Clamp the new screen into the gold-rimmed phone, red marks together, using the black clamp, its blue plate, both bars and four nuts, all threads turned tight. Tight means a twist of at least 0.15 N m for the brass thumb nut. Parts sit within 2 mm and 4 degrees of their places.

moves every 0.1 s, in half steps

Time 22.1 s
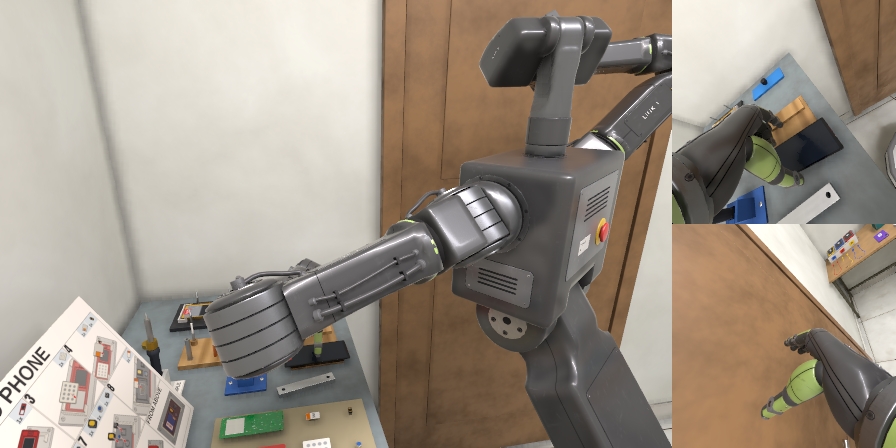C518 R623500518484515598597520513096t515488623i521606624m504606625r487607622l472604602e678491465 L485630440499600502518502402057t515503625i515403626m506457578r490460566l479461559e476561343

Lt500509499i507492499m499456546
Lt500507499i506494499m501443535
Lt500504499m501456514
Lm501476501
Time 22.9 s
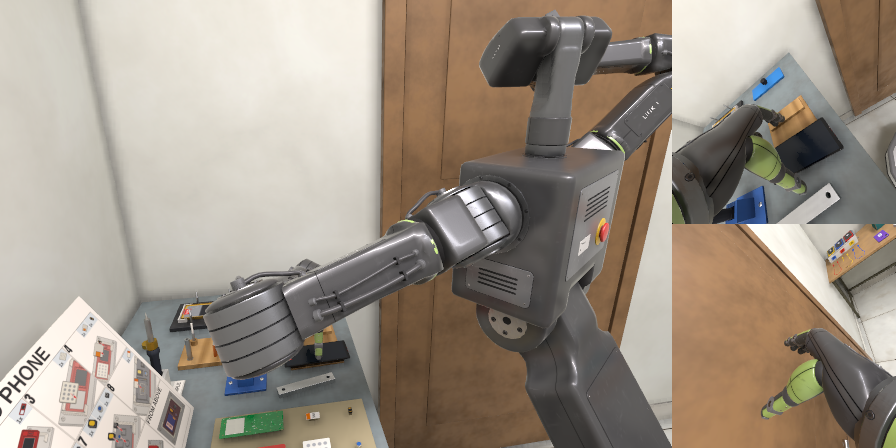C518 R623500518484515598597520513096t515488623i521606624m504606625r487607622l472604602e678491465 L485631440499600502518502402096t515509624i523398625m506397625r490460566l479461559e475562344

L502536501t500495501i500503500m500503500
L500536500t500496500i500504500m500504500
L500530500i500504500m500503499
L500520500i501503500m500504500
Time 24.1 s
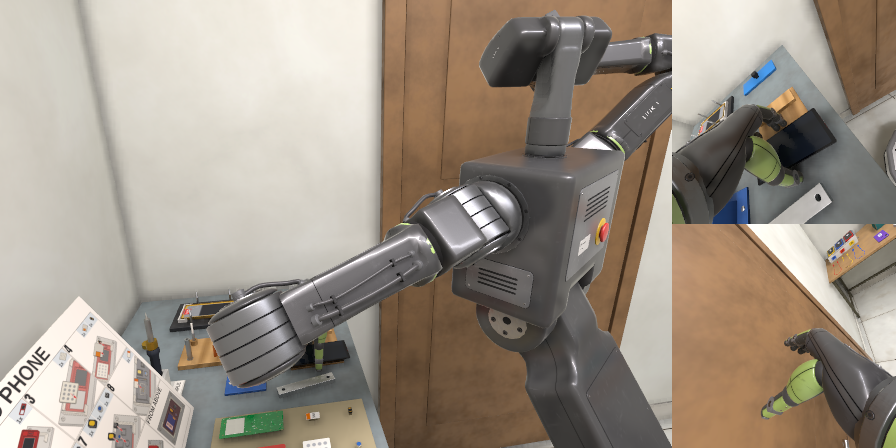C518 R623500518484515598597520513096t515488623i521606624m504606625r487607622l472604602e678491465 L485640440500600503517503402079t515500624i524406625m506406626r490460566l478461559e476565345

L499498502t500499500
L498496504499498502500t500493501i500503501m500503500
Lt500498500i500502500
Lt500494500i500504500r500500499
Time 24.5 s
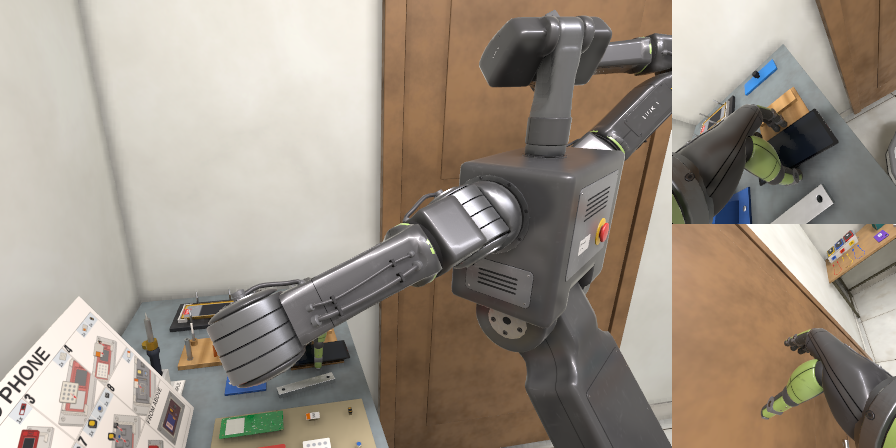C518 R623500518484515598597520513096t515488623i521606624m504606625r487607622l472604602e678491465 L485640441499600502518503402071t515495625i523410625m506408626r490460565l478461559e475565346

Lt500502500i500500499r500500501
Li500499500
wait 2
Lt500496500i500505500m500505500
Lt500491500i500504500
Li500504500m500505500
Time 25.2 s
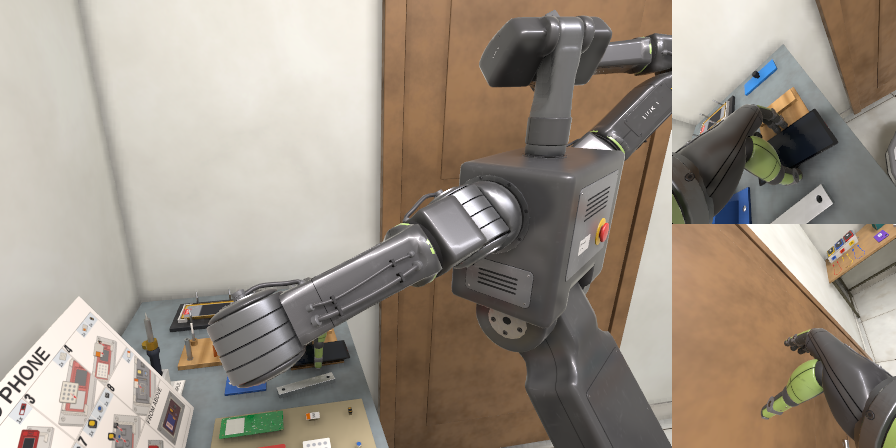C518 R623500518484515598597520513096t515488623i521606624m504606625r487607622l472604602e678491465 L485640441499600502518503402067t515494625i523412625m506412626r490460567l478461559e475566346

Lt500497500i500505500m500505500
Lt500503500m501500500
Lt500498500i501500500m500501500r500500499
Lt501491500i500499500m500502499r500500497l501500498
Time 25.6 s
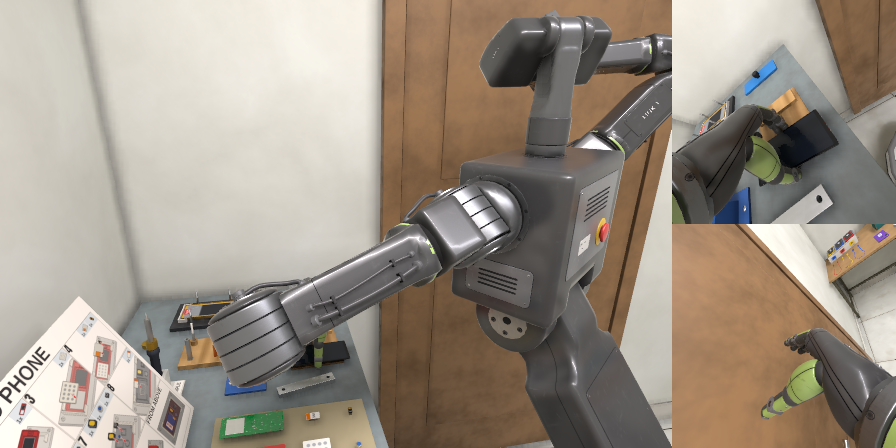C518 R623500518484515598597520513096t515488623i521606624m504606625r487607622l472604602e678491465 L485640441499600502518503402065t515494625i524414625m506413626r490460566l478461559e475566346

Lt501486499i499502500m500505499
Lt501489499i499504500r500500497l501500497
L500494500t500489499i500507500m500508499r500500497
L502488501r500500497l501500498
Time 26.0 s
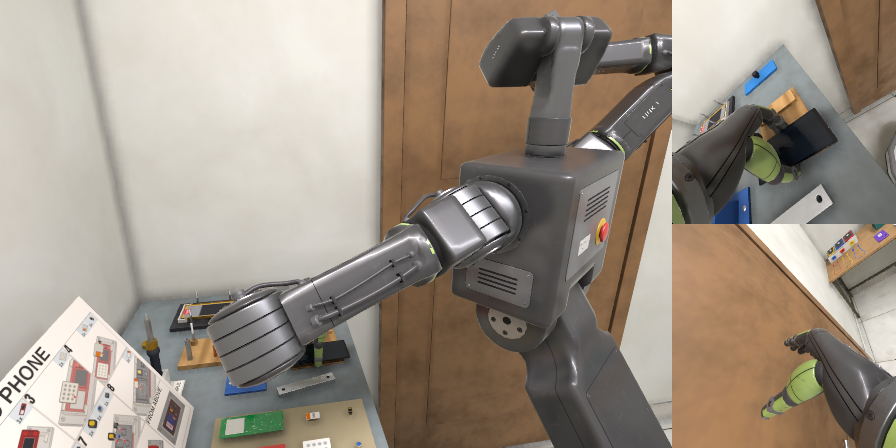C518 R623500518484515598597520513096t515488623i521606624m504606625r487607622l472604602e678491465 L485639441499600502518503402063t515491624i524413625m506413625r490460563l479461556e475565345

L502486501r500500497l500500498
L499490502r500500497l500500498
hold
Li499505500r500499497l500499498
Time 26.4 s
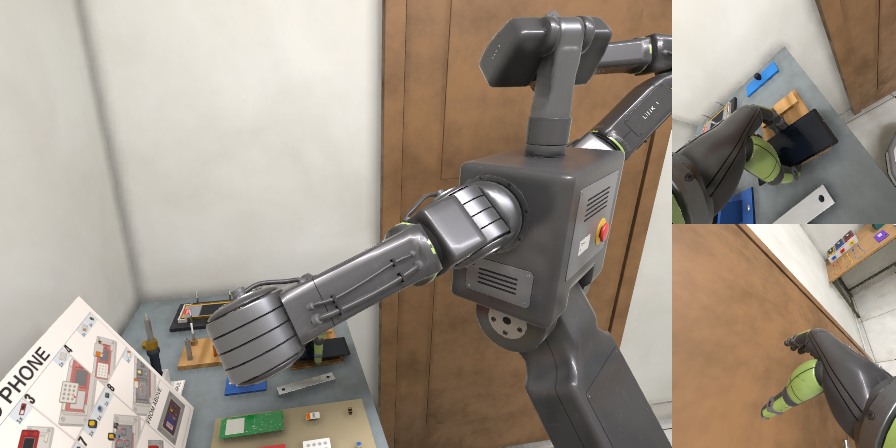C518 R623500518484515598597520513096t515488623i521606624m504606625r487607622l472604602e678491465 L485638441499600502518503402063t515491624i524414625m506414625r490460559l479461554e475565345

L500498500
hold
Lr499499499l500499499
hold
hold
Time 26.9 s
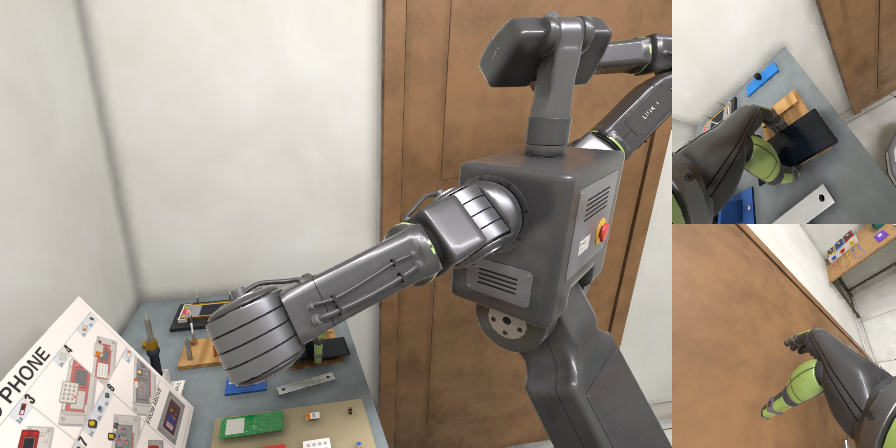C518 R623500518484515598597520513096t515488623i521606624m504606625r487607622l472604602e678491465 L485637441499600502518503402063t515491624i523414625m506414625r490459557l478459552e475564345

L502478501r500498499l500499499
L502458501
L499450502
L499452502
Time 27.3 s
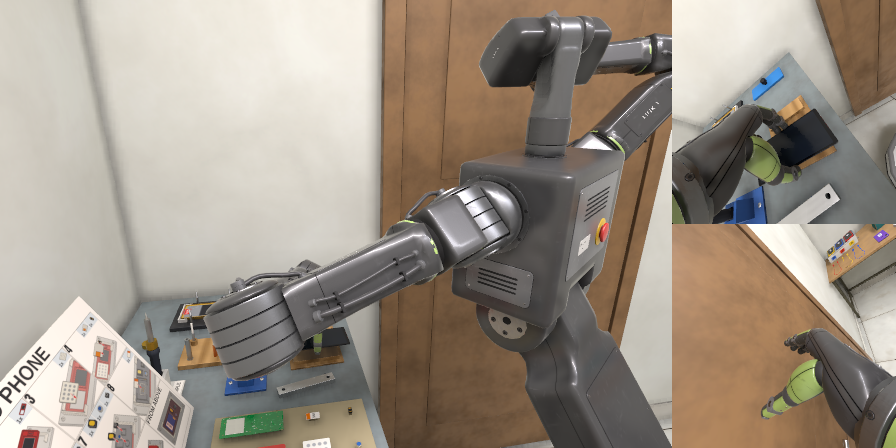C518 R623500518484515598597520513096t515488623i521606624m504606625r487607622l472604602e678491465 L485629440499600502518503402063t515491624i523414625m506414625r490457556l478458551e476562344

L501462503
L502476501
L500488500
hold
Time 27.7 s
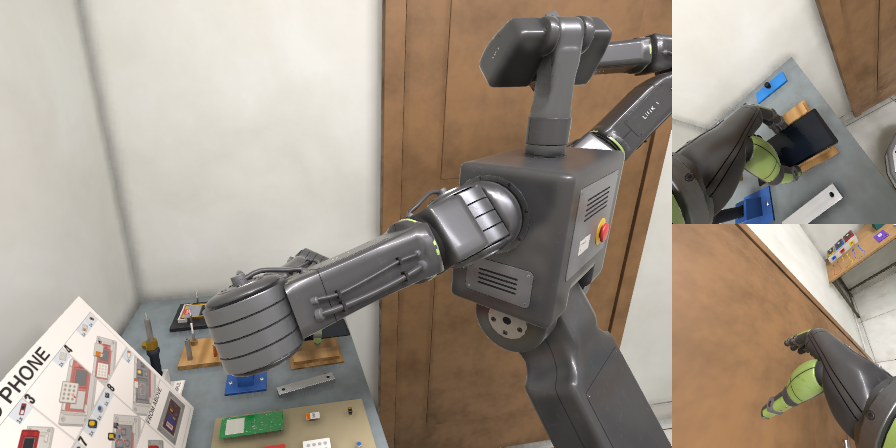C518 R623500518484515598597520513096t515488623i521606624m504606625r487607622l472604602e678491465 L485625440499600502518503402063t515491624i523414625m506414625r490457556l478458551e476560343

L499498502
hold
B500500499
B500500490
B501500473
B502501455
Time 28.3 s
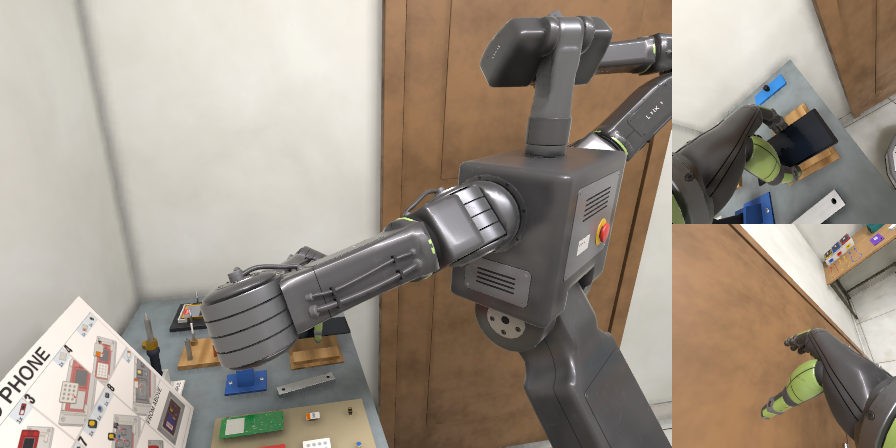C518 R627500517488515598598520509096t515488623i521606624m504606625r487607622l472604602e679491462 L486625444499600503514503401063t515491624i523414625m506414625r490457556l478458551e473560347

B502501444
B502501442
B502501447
B502501459
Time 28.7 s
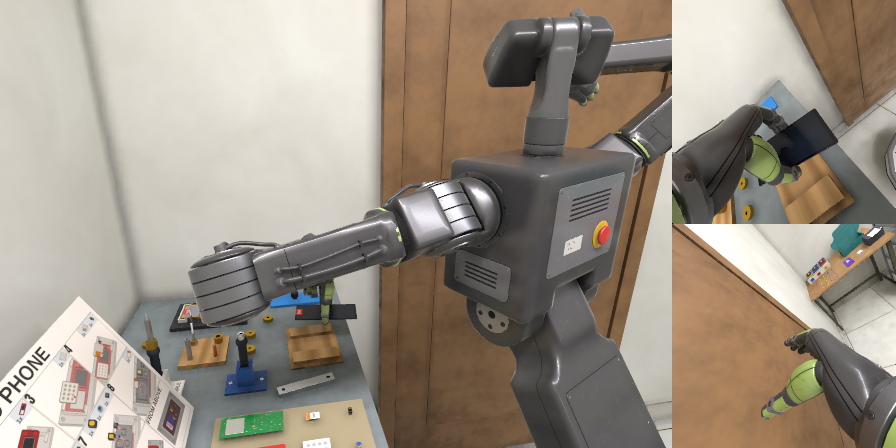C518 R642500510504515599598520493096t515488623i521606624m504606625r487607622l472604602e685491446 L491625462499600502498502400063t515491624i523414625m506414625r490457556l478458551e463560368

B501500477
hold
hold
hold
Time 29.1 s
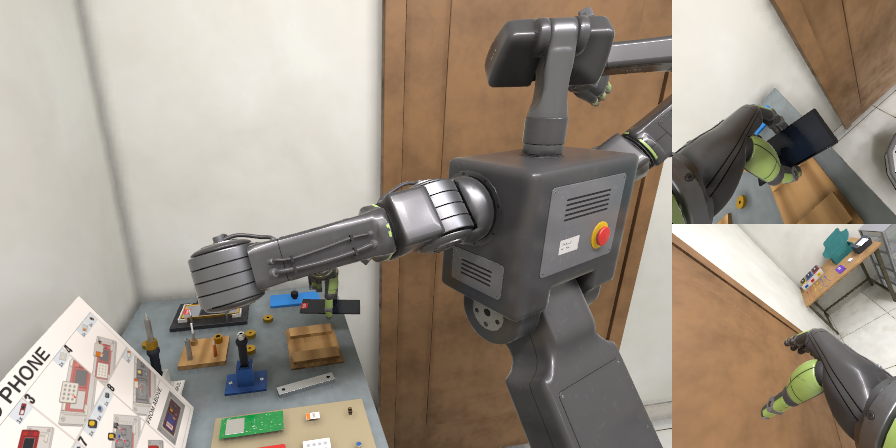C518 R646500508508515599597520489096t515488623i521606624m504606625r487607622l472604602e686491443 L493625466499600502494502400063t515491624i523414625m506414625r490457556l478458551e461560373

Lt499488500i500505500
hold
hold
L499484502
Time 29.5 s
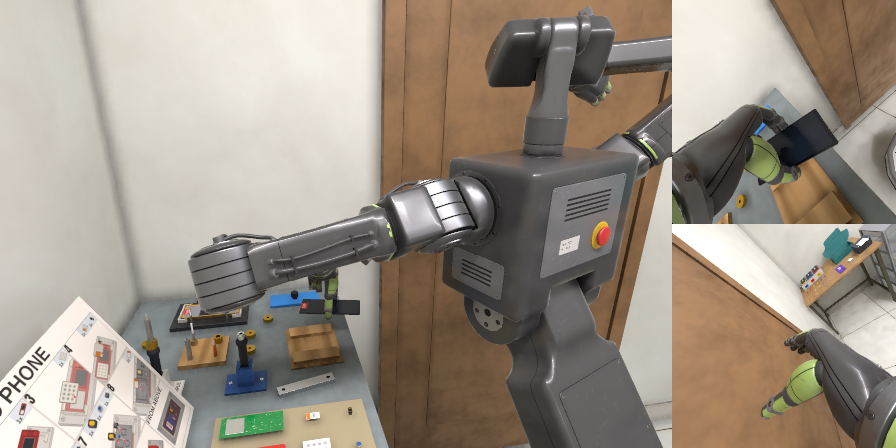C518 R646500508508515599597520489096t515488623i521606624m504606625r487607622l472604602e686491443 L493625466499600503494503400063t514491625i524414625m506414625r490457556l478458551e461560373

L496470503
L476470509
L453478516
L428488522500496500500
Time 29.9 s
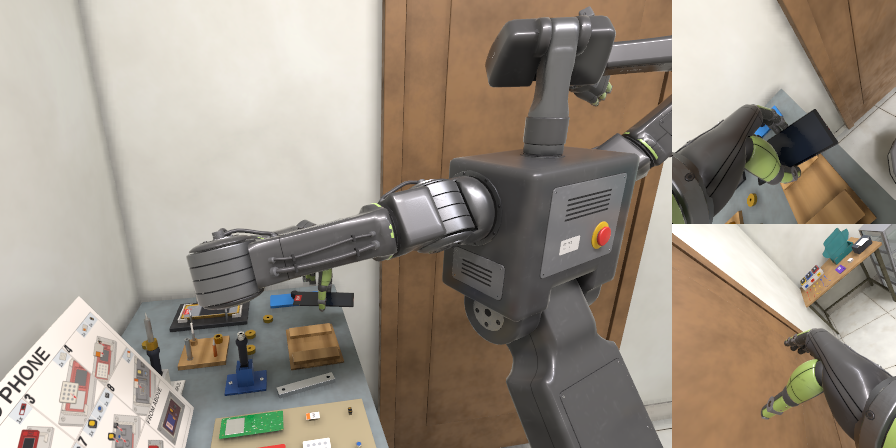C518 R646500507508515599597520489096t515488623i521606624m504606625r487607622l472604602e686491443 L488620467499600502494502400063t514491625i524414625m506414625r490457556l478458551e461557372

L411494525501494503500
L403498528502494505500
L405500528502494505500
L405502528500492504500
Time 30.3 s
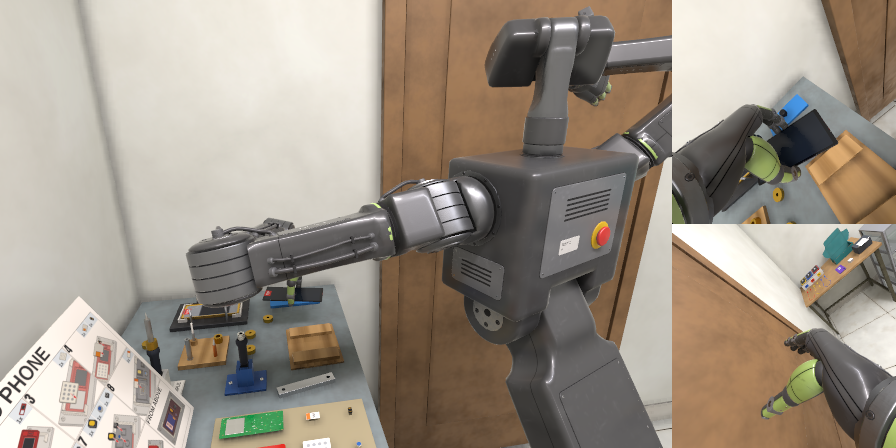C518 R646500508508515599597519489096t515488623i521606624m504606625r487607622l472604602e686491443 L468619473497600503498503400063t514491625i524414625m506414625r490457556l478458551e460557374

L405504528502492505500t501488499
L406506527502492505500
L406508527502490505500
L406510527502490505500
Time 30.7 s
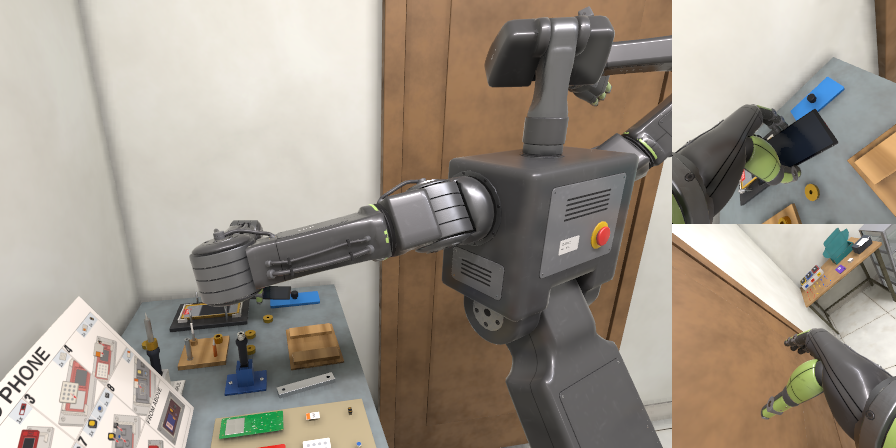C518 R646500508508515599597519489096t515488623i521606624m504606625r487607622l472604602e686491443 L446621479493600504505504400062t514491624i524414625m506414625r490457556l478458551e459560380

L408512527502492505500
L408514527502492505500
L409518526502492505500e498516552
L411522525502494505500
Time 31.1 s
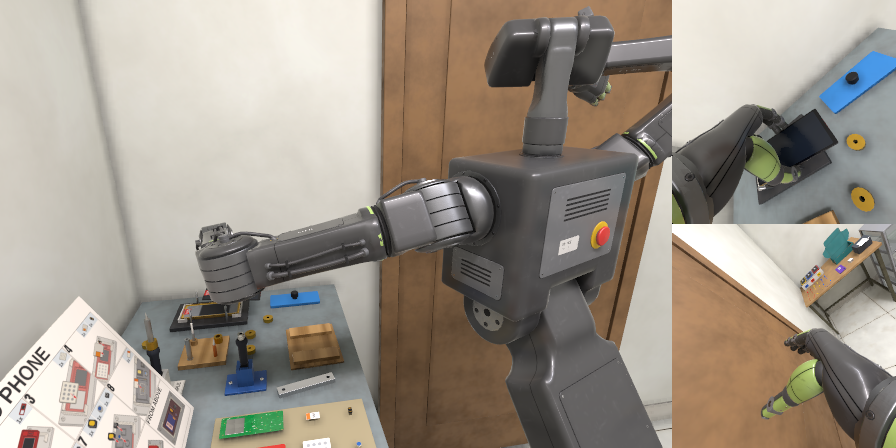C518 R646500508508515599597519489096t515488623i521606624m504606625r487607622l472604602e686491443 L426625485491599504510505401062t515491624i524414625m506414625r490457556l478458551e458565390

L419524522502496505500
L437526517
L457528511501498503500
L480524506
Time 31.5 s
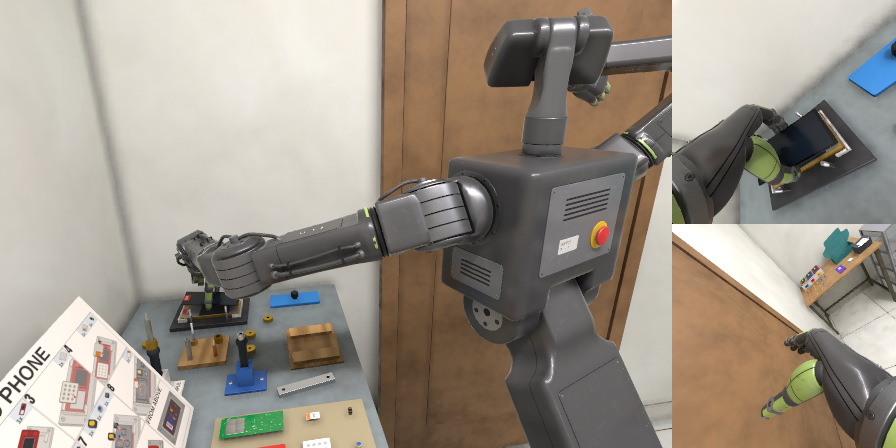C518 R645500508508515599597519489096t515488623i521606624m504606625r487607622l472604602e686491443 L411631489489599505512506401062t515491624i524414625m506414625r490457556l478458551e460570403

L495516502
L503506499t502488500
hold
L503498499
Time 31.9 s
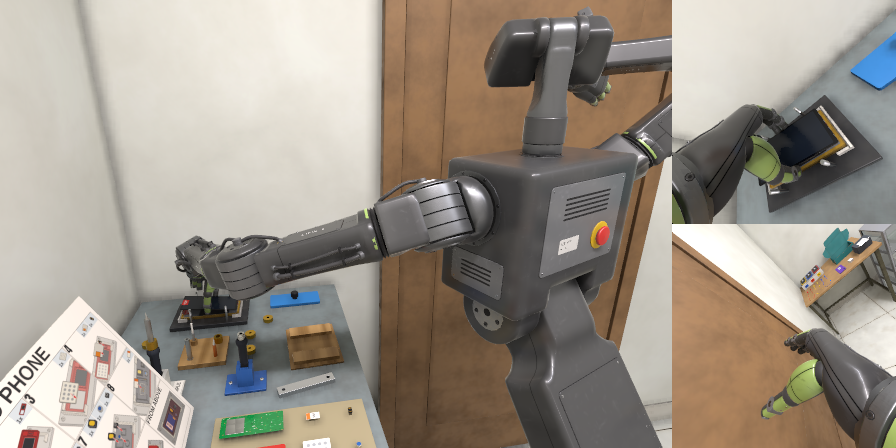C518 R646500508508515599597519489096t515488623i521606624m504606625r487607622l472604602e686491443 L411634489488599505513507401063t516491625i524414625m506414625r490457556l478458551e460571404

hold
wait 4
Lt499488499m500506500
L503496499
hold
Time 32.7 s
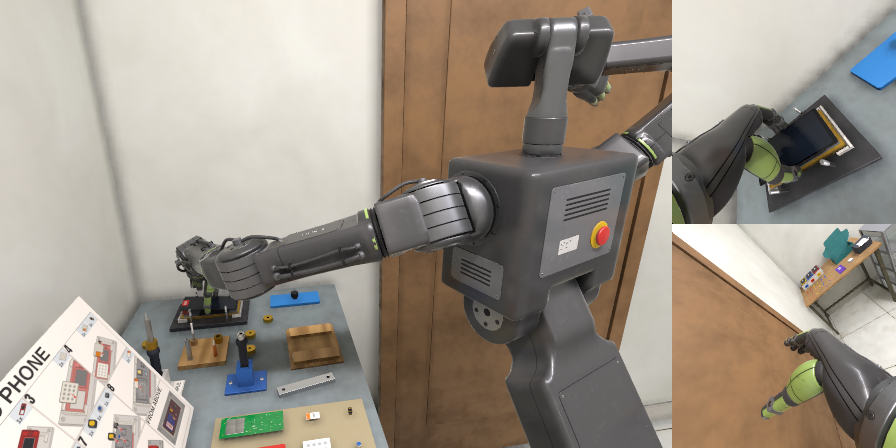C518 R646500508508515599597519489096t515488623i521606624m504606625r487607622l472604602e686491443 L411634489488599505513507401062t515491625i524414625m506414626r490457556l478458551e460571404

hold
L503496499
hold
hold
L503498499499498502500
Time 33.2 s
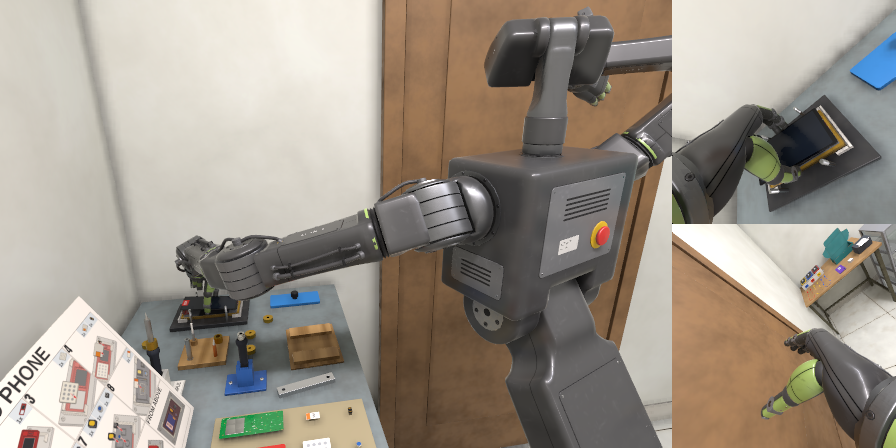C518 R646500508508515599597519489096t515488623i521606624m504606625r487607622l472604602e686491443 L411634489488599505513507401062t515491625i524414625m506414626r490457556l478458551e460571404

L504500497500498504500
L504502497500500504500
L501504498
L502504501
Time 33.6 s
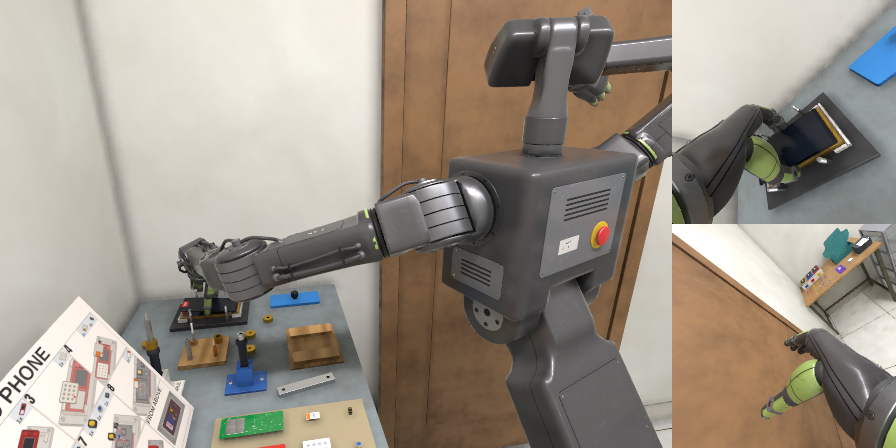C518 R646500508508515599597519489096t515488623i521606624m504606625r487607622l472604602e686491443 L411635489486599505513507401062t515491625i524414625m506414626r490457556l478458551e460571402

L502502501
L503500499
L504500500
L505498498
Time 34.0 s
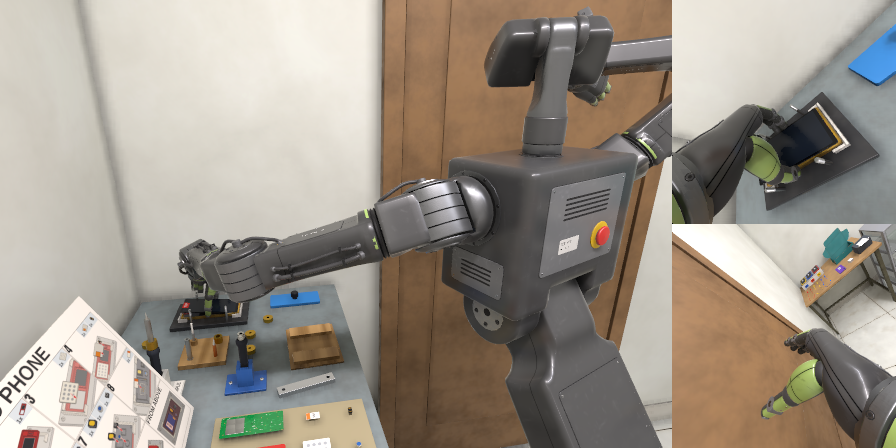C518 R646500508508515599597519489096t515488623i521606624m504606625r487607622l472604602e686491443 L411635489486599505513507401062t515491625i524414625m506414626r490457556l478458551e460571403

L505498498
hold
L505498498
hold
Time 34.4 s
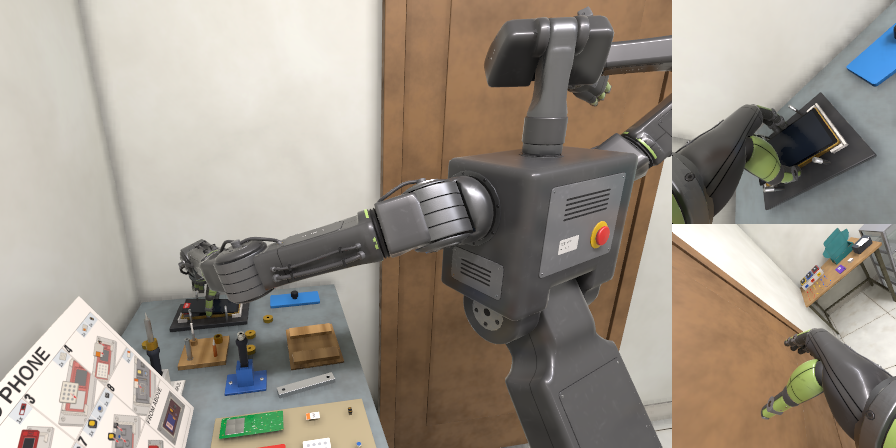C518 R646500508508515599597519489096t515488623i521606624m504606625r487607622l472604602e686491443 L412635488486599505513507401062t515491625i524413625m506414626r490457556l478458551e460571402

L503498499t501489499m500507499
hold
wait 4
Lt501494500i500503500m500504500
Lt500500501i500501500m500501500
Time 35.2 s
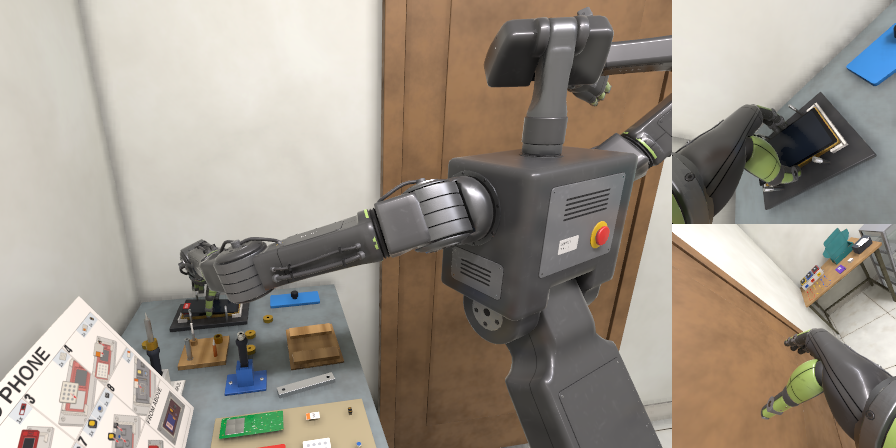C518 R645500508508515599597519489096t515488623i521606624m504606625r487607622l472604602e686491443 L412636488486599505513507401063t515492624i524413625m506413626r490457556l478458551e460571402

Lt500502500i500498500m500498500
Lt500504500i500496500m500496500
Lt500507500i500493500m500493500r500501502l500501501
Lt500506500i500496500m500496500r500503503l501503503
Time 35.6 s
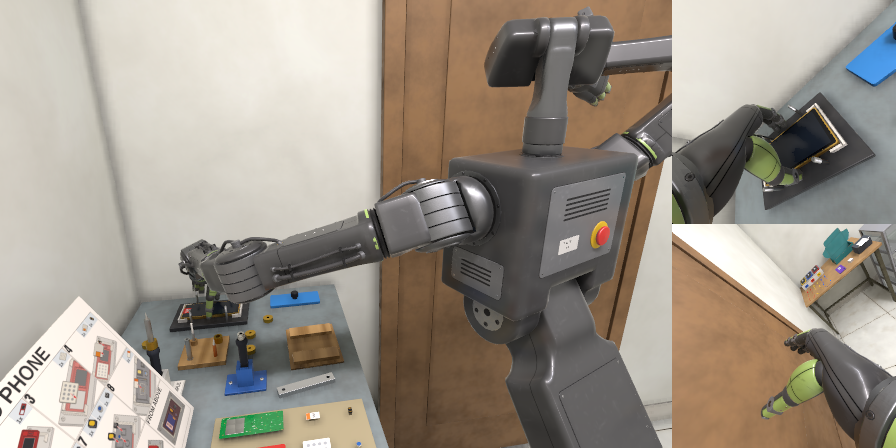C518 R646500508508515599597519489096t515488623i521606624m504606625r487607622l472604602e686491443 L412636488486599505513507401075t515498625i524407625m506408626r490458557l478459552e460571402

Lt500503500i500499500r500502506l500501504
Lr500501504l500501503
Ll500499504
Lr500500502
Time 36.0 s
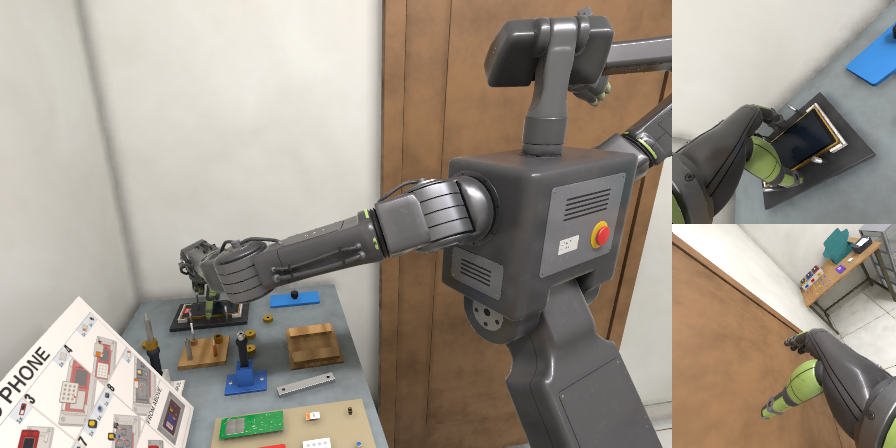C518 R646500508508515599597519489096t515488623i521606624m504606625r487607622l472604602e686491443 L412636488486599505513507401077t515499625i524407625m506407626r490460562l478460557e460571402

Lr500500502l501500502
Lr500500502
Lr500500502l500500501
L502488501r500500502l500500501
L502470501r500500502
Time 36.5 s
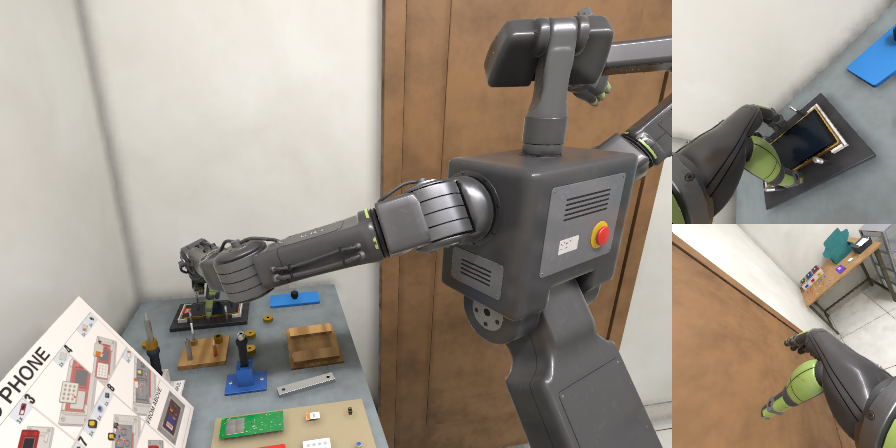C518 R646500508508515599597519489096t515488623i521606624m504606625r487607622l472604602e686491443 L412634488486599505513507401077t515499625i524407625m506407626r490460565l478460559e460571402

L514458504
L532458511501504503500l501501501
L560466519500510509500t500489500i500512500m500511500
L586472529501518516500e495478473
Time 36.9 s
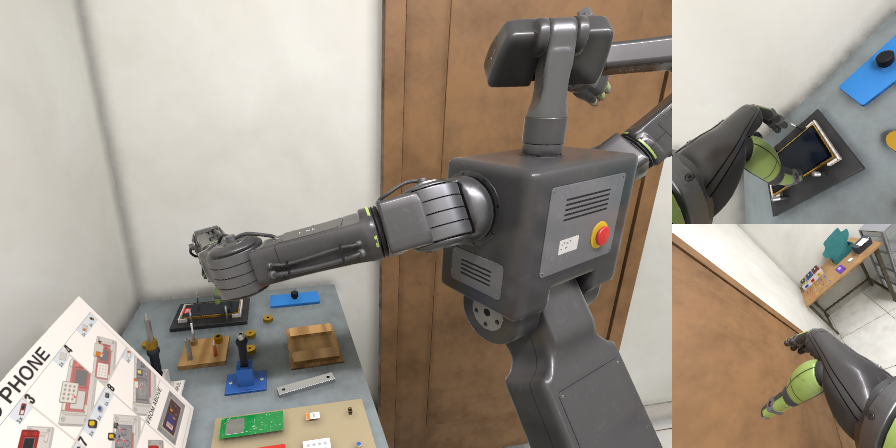C518 R645500508508515599597519489096t515488623i521606624m504606625r487607622l472604602e686491443 L421626491481598506508508401064t515493625i524415626m506414626r490460566l479461560e459567397

L600478536503526521500t500490500i500511500m500512500
L607484537502532525500t500491500i500511500m500512500
L607488535500534529500t500490500i500505500m500506499
L607492537497534530500i500505500m500505500
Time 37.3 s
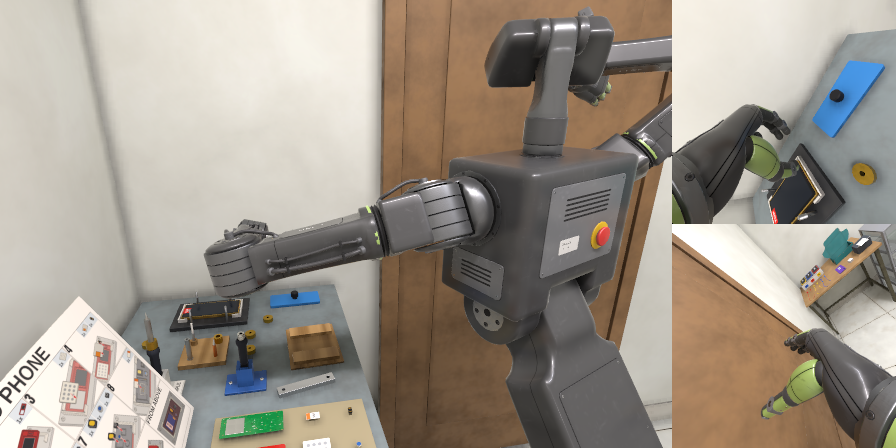C518 R646500508508515599597519489096t515488623i521606624m504606625r487607622l472604602e686491443 L443623499464592514482508402041t515481625i524425626m506426625r490460566l479461560e459566395

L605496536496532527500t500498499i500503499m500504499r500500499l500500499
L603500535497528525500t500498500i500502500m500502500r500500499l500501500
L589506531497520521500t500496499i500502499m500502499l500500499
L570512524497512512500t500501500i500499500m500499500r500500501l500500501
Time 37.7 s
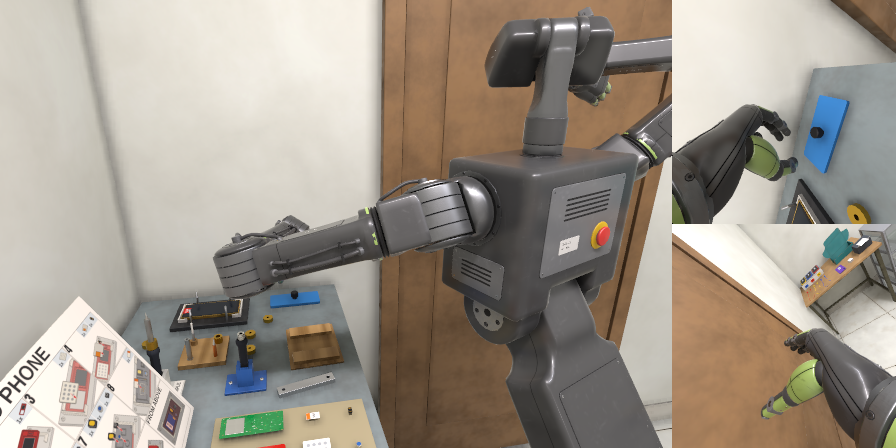C518 R646500508508515599597520489096t515488623i521606624m504606625r487607622l472604602e686491443 L461623506453586519465501406035t515478624i524428625m506428625r490460565l479461559e460570402

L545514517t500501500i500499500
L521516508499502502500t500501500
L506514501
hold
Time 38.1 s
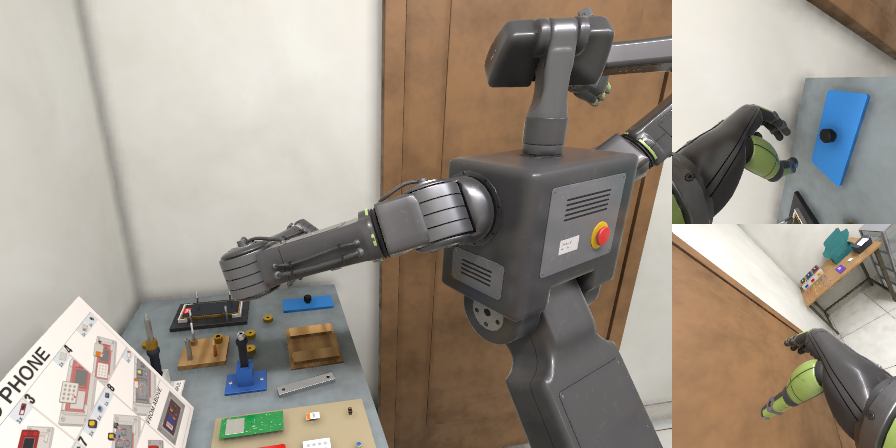C518 R646500508508515599597520489096t515488623i521606624m504606625r487607622l472604602e686491443 L467627508451585519463499407036t515479624i524427625m506428625r490460566l479461560e461573405

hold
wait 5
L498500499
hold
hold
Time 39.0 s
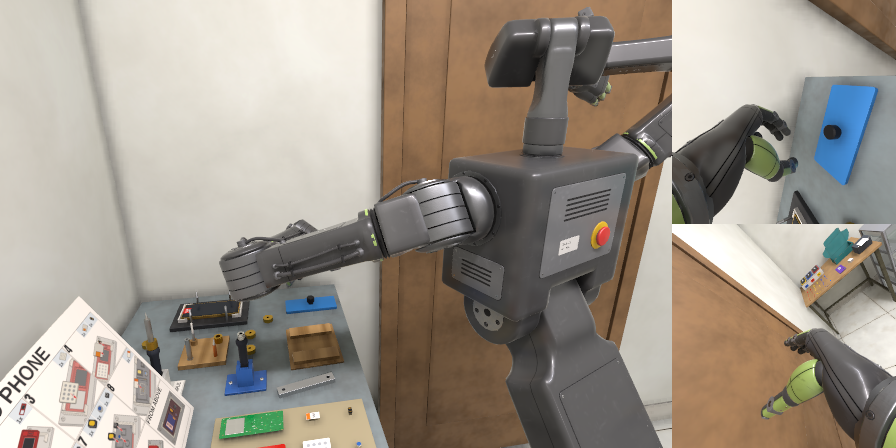C518 R646500508508515599597520489096t515488623i521606624m504606625r487607622l472604602e686491443 L467627508451585519463500407036t515479624i524427625m506428625r490460566l479461560e461573405

L500498500
hold
L503496499
L513492491
L526488481503500499500
L542486471
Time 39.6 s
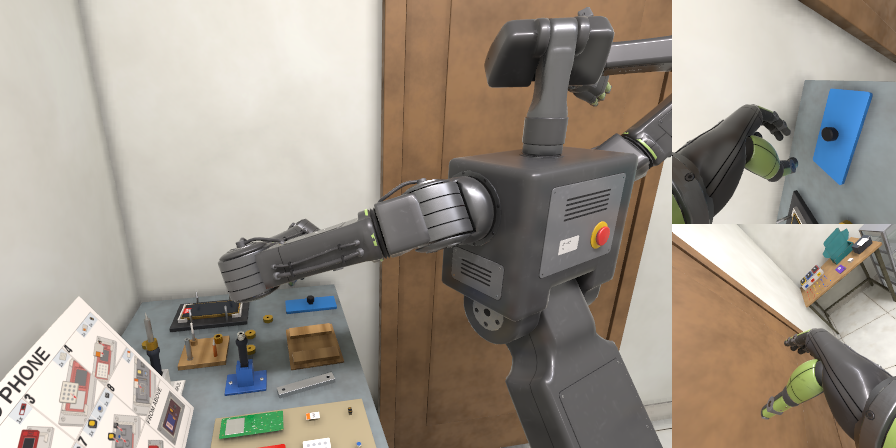C518 R646500508508515599597520489096t515488623i521606624m504606625r487607622l472604602e686491443 L470626506452585520463500407036t515479624i524427625m506428625r490460566l479461560e461573403

L551486466
L543494469e498496486
L530506479
L516512490
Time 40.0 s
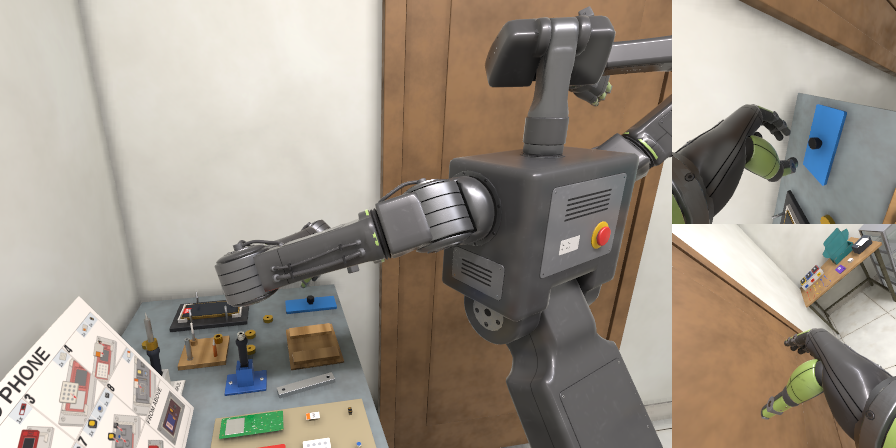C518 R646500508508515599597520489096t515488623i521606624m504606625r487607622l472604602e686491443 L478624500452585520463501407036t515479624i524427625m506428625r490460566l479461560e461573400

L506514496
L500508500
L500502500
hold
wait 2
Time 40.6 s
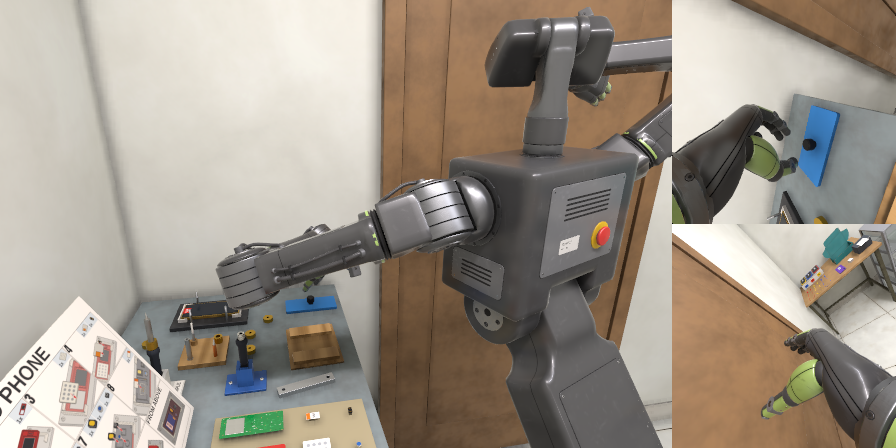C518 R646500508508515599597520489096t515488623i521606624m504606625r487607622l472604602e686491443 L479627499452585520463501407036t515479624i524427625m506428625r490460566l479461560e461574400

L502514501
L502530501
L501542498
L501544498
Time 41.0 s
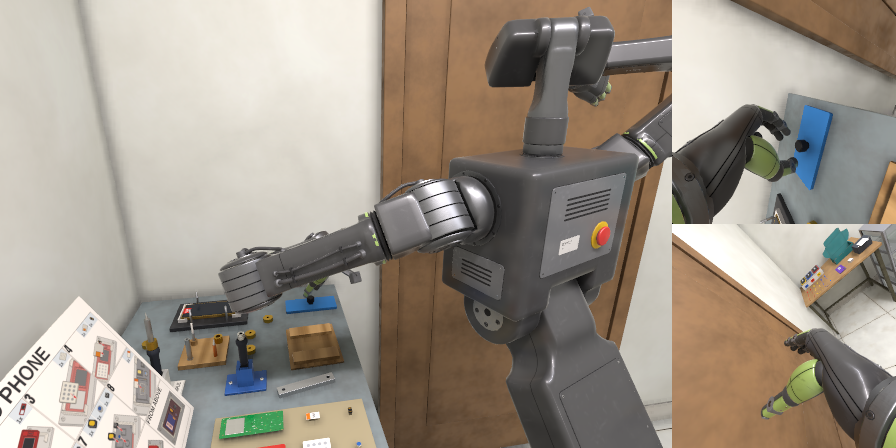C518 R646500508508515599597520489096t515488623i521606624m504606625r487607622l472604602e686491443 L479633499452585520463501407036t515479624i524427625m506428625r490460566l479461560e462576400

L500534500
L500522500
hold
hold
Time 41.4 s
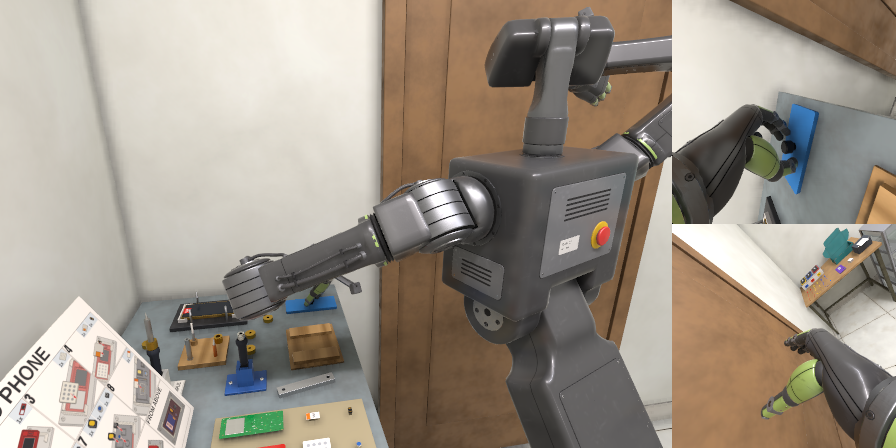C518 R646500508508515599597520489096t515488623i521606624m504606625r487607622l472604602e686491443 L479638499452585520463501407036t515479624i524427625m506428625r490460566l479461560e463579400

hold
L500498500
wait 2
L499498502
L497498501502498501500t500495500i500505500m500506500
Lt500489500i500511500m500512500
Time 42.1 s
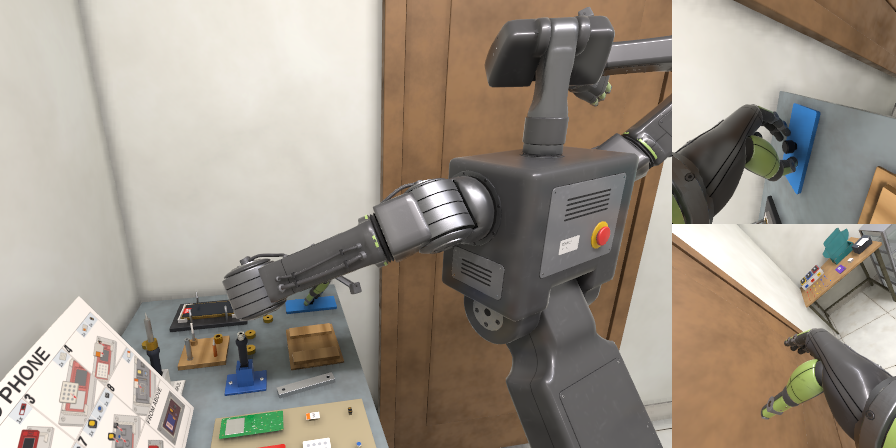C518 R646500508508515599597520489096t515488623i521606624m504606625r487607622l472604602e686491443 L479638500451585520464501407030t515476624i524430625m506431625r490460566l479461560e463579400

Lt500489500i500511500m500512500
Lt500491500m500505500
Lt500502500i500502500m500500499
Lt501496498i499502499m500503498r500500499l500500499
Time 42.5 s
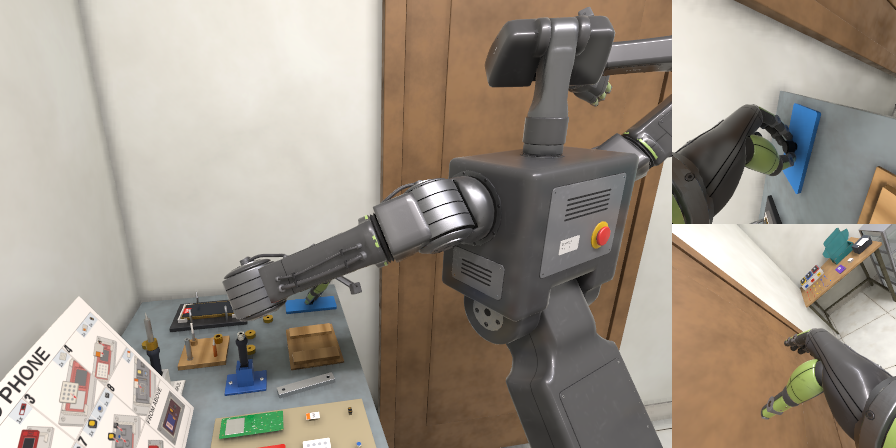C518 R646500508508515599597520489096t515488623i521606624m504606625r487607622l472604602e686491443 L479638500451585520464502407018t515471625i524437626m506437625r490460566l479461560e463579400

Lt501489496i499505498m500507497r500500497l501500497
Lt502483495i499507498m499509497
L502494501r500500497l501499497
L502476501i499507498r500500497l501500497
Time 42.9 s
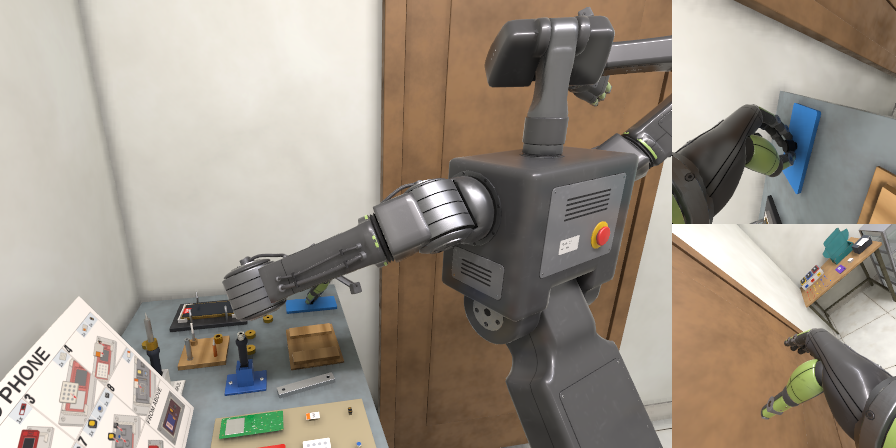C518 R646500508508515599597520489096t515488623i521606624m504606625r487607622l472604602e686491443 L479637500451585520464501407015t516468624i524438625m506440625r490460563l479460556e463579400

L496454500i499508497m500507497r500500497l500500498
L479440497t501486495r500500497l500500498
L460438492
L431452487i498508498r500499497l500499498
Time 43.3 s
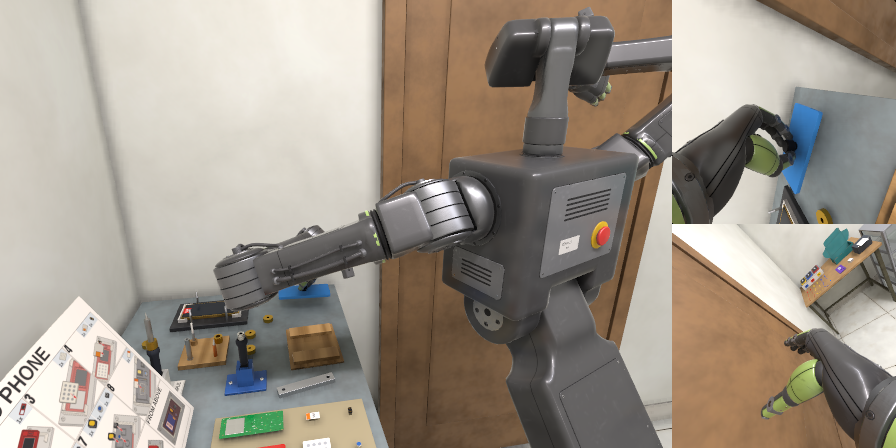C518 R646500508508515599597520489096t515488623i521606624m504606625r487607622l472604602e686491443 L473626499451585521464502407014t516468623i524438625m506440625r490460560l479460554e461573398

L405470482
L394484481
L394490481498500499500t500486496r500499498l500499498
L394492481
